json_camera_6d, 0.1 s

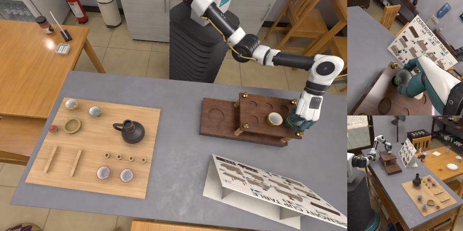R 497 19 656, -3 40 91, -11 91 -41, 43, tips 15 17 124, 24 76 125, 6 75 125, -10 43 56, -22 42 51. Base. Camera 791, 3 -40 -91
{"arm": {"position": [0.497, 0.019, 0.656], "rotation": [0.994, 0.110, -0.014, -0.107, 0.908, -0.405], "gripper": 0.043, "thumb": [0.015, 0.017, 0.124], "index": [0.024, 0.076, 0.125], "middle": [0.006, 0.075, 0.125], "ring": [-0.010, 0.043, 0.056], "little": [-0.022, 0.042, 0.051]}, "base": [0.000, 0.000, 0.000]}

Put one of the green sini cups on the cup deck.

{"arm": {"position": [0.497, 0.019, 0.658], "rotation": [0.994, 0.109, -0.016, -0.106, 0.909, -0.404], "gripper": 0.029, "thumb": [0.016, 0.031, 0.122], "index": [0.023, 0.069, 0.124], "middle": [0.006, 0.068, 0.123], "ring": [-0.010, 0.043, 0.056], "little": [-0.021, 0.041, 0.052]}, "base": [0.000, 0.000, 0.001]}
